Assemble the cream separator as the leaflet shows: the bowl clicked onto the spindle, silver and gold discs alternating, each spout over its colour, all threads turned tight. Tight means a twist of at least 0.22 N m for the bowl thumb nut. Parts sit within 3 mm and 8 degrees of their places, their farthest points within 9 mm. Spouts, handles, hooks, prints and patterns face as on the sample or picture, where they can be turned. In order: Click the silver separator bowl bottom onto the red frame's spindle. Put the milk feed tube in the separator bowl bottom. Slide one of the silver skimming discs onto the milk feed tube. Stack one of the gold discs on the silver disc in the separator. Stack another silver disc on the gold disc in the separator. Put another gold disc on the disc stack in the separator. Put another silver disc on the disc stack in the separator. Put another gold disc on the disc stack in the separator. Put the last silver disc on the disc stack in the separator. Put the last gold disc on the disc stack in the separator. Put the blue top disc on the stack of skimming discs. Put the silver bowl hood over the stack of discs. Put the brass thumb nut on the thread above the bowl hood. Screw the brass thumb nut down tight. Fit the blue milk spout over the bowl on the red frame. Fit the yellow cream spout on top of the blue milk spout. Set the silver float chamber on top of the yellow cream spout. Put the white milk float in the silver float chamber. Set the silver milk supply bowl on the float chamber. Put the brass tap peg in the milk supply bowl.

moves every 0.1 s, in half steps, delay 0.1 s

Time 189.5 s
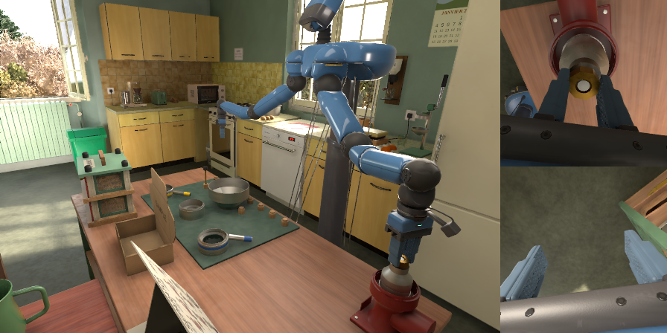C520 R449624775500600500515500401094e508569721 L596612404500600500405500470035e588559483

L502510502500500500512
hold
hold
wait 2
L500500498
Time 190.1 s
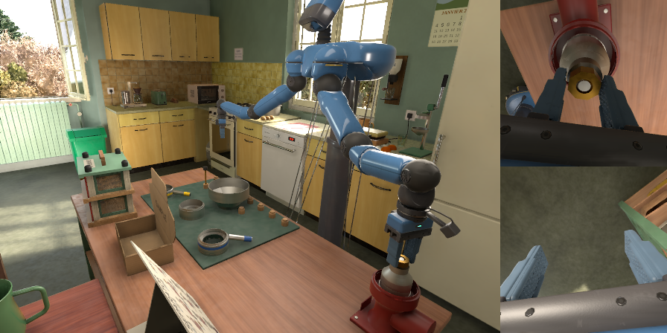C520 R450624775500600500515500401094e508569721 L596613404500600501405500470047e588560483

L500496500498492500500
L500498500498456500500
L500500500500418500500
L500500500500402500500
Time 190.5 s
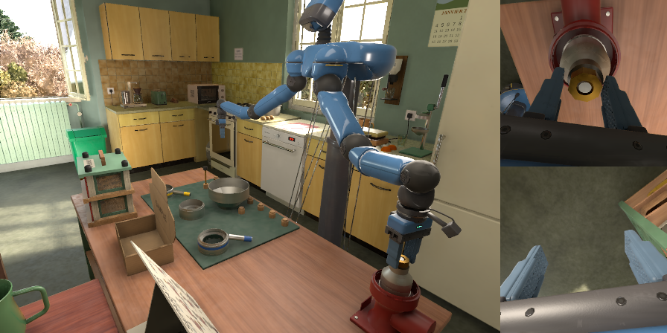C520 R450624775500600500515500401094e508569721 L596613404500600500415500448047e588560484

L500500500500400500500
L500500500500398500500
L500500500500398500500
L500498500500398500500
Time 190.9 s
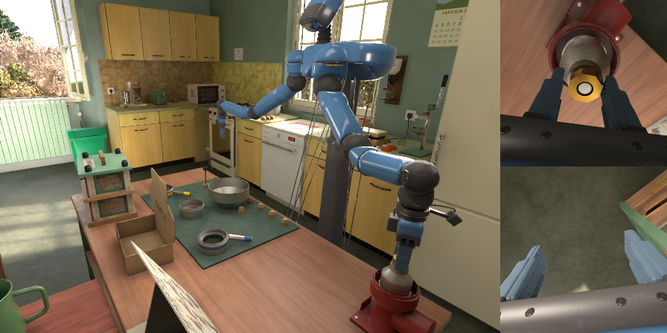C520 R450624775500600500515500401094e508569721 L596613404500600500466500406047e588560484

L500498500500398500500
L500500500500398500500
L500500500500398500500
L500500500500398500500
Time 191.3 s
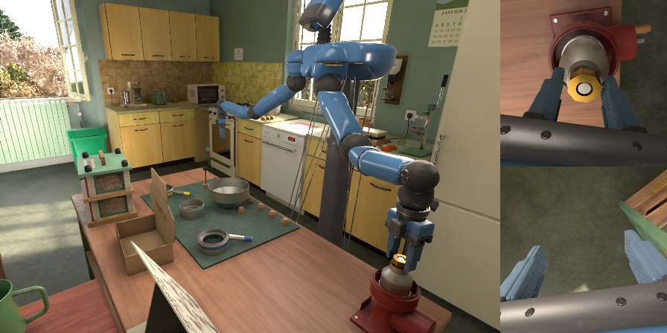C520 R450624775500600500515500401094e508569721 L596613404500600500543500410047e588560484

L500500500500400500500
L500500500500400502500
L500498500500398502500
L502500500500398500500
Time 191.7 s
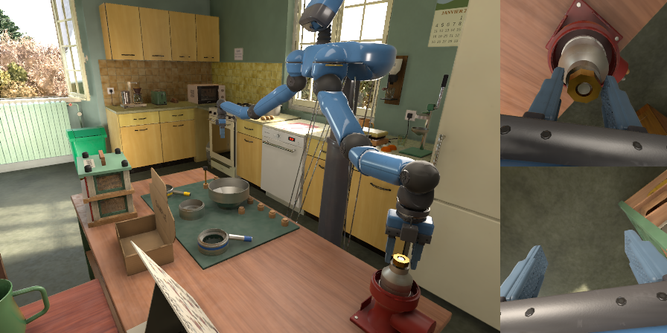C520 R450624775500600500515500401094e508569721 L596613404500600500597500475047e588560484

L502500500500398500500
L500500500500398500500
L500500500500398500500
L500500500500398500500
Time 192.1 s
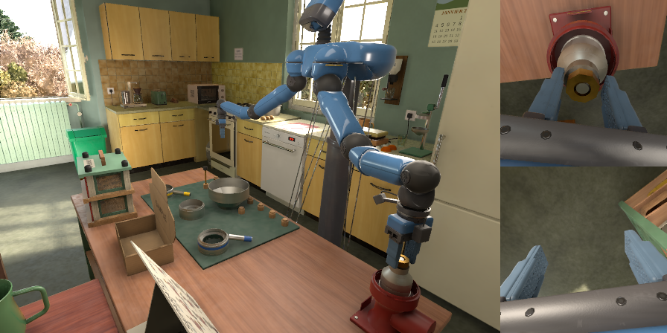C520 R450624775500600500515500401094e508569721 L596613404500600500590500543047e588560484

L500500500500400500500
L500498500500400500500
L500498500500398500500
L500500500500398500500
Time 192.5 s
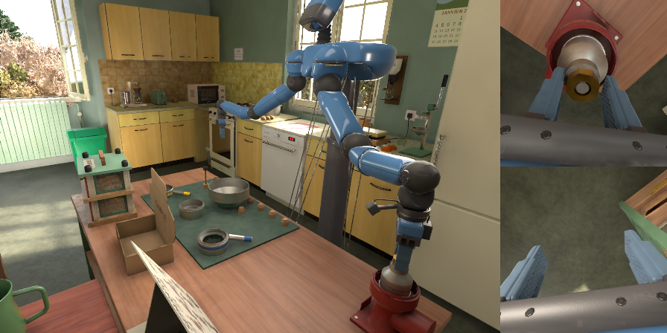C520 R450624775500600500515500401094e508569721 L596613404500600500525500597047e588560483

L500500500500398500500
L500498500500398500500
L500498500500398500500
L500500500500398500500
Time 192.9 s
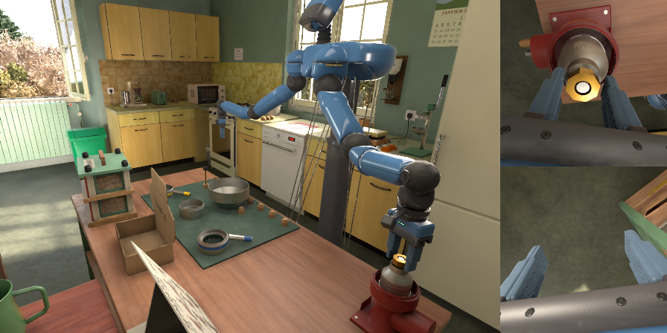C520 R450624775500600500515500401094e508569721 L596613404500600500457500590047e588559483

L500500500500406500500
L500500500498442500500
hold
L500500500500498500500
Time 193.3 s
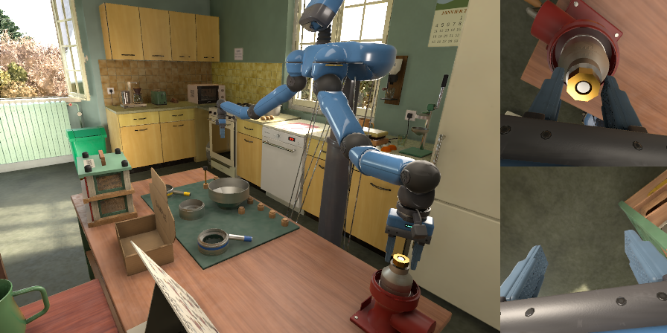C520 R450624775500600500515500401094e508569721 L596613404500600500412500547047e588560484

L500500500502500500460
L502500500500500500460
L502500500500500500460
hold
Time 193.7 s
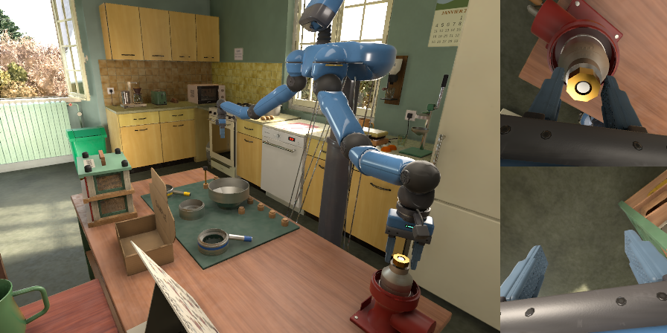C520 R450624775500600500515500401094e508569721 L596613404500600500411500546047e588560484

hold
L500498500500500500465
L500498500500508500500
L500498500500544500500
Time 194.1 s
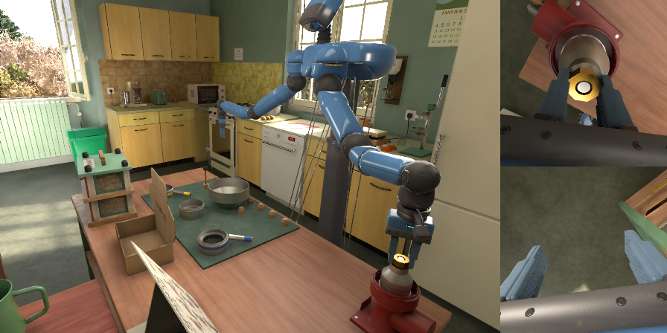C520 R450624775500600500515500401094e508569721 L596613404500600500411500546035e588560483

L500498500500582500500
L500498500500598500500
L500498500500602500500
L500498500500602500500
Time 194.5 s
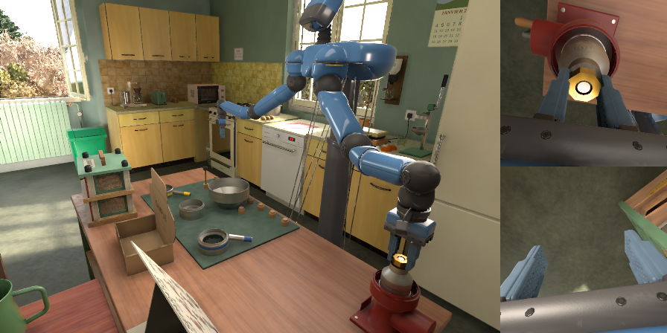C520 R450624775500600500515500401094e508569721 L596613404500600500454500589035e588560483

L498498502500602500500
L498498502500602500500
L498498502500602500500
L500498502500602500500
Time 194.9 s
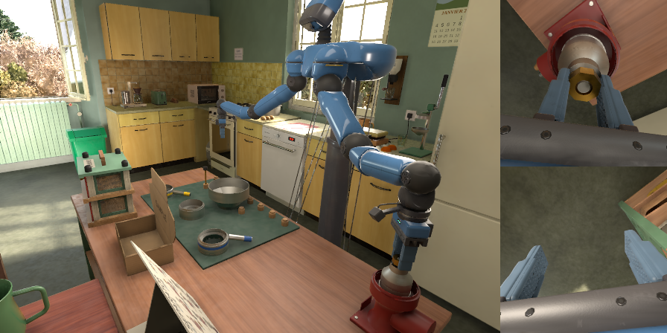C520 R450624775500600500515500401094e508569721 L596613404500600500521500598035e588560483

L499498504500602500500
L499498504500602500500
L499498504500602500500
L499498504500602500500
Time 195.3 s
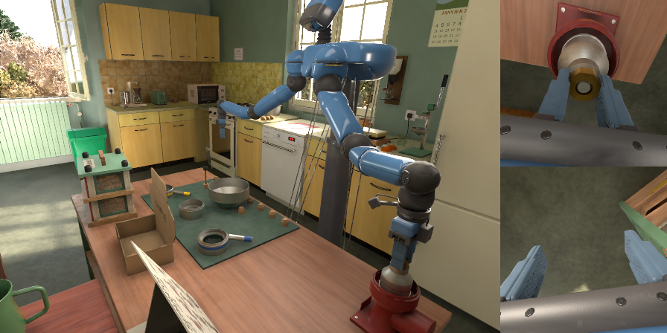C520 R450624775500600500515500401094e508569721 L596613404500600500589500546035e588560483

L499498504500602500500
L499498504500602500500
L501498504500602500500
L501498504500602500500
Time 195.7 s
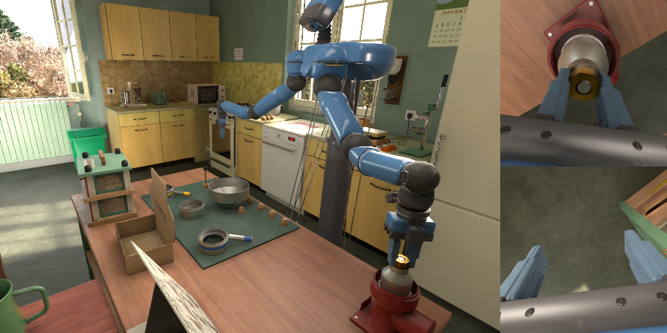C520 R450624775500600500515500401094e508569721 L595613404500600500598500478035e588560483

L501498504500602500500
L501498504502602500500
L501496504502602500500
L503496504500602500500
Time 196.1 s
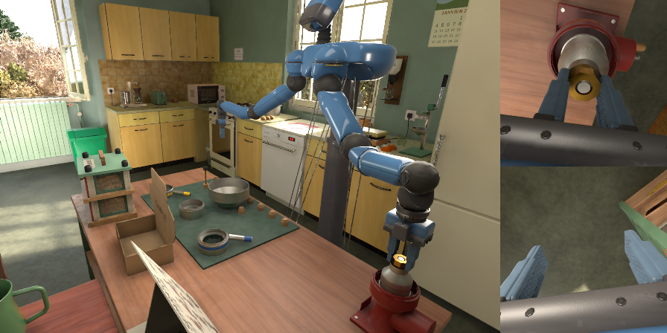C520 R450624775500600500515500401094e508569721 L595613404500600500554500416035e588560483

L503496504500602500500
L504496502500600500500
L504496502500602500500
L504496502500602500500
